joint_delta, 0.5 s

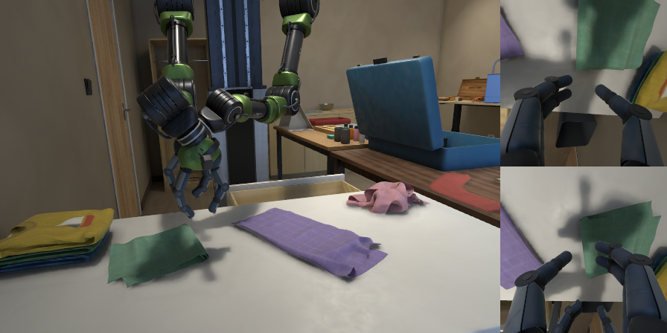R joints 4 29 67 36 -105 80, 630 -205 906, 2 -7 -100, 22 -97 7, 34, tips 0 -26 145, 12 25 147, -12 25 147. L joints -42 19 78 32 -52 134, 496 -235 907, 12 -21 -97, 21 -95 24, 34, tips 0 26 145, 12 -25 146, -12 -25 147. Torso joints 702. Base. Camera 1285 -215 1149, -95 18 -24, 19 98 -4

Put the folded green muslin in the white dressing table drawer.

R499509475491515489498t500501500i500499500m500500500 L504520460506507489509t500505500i500495500m500495500 B500500500
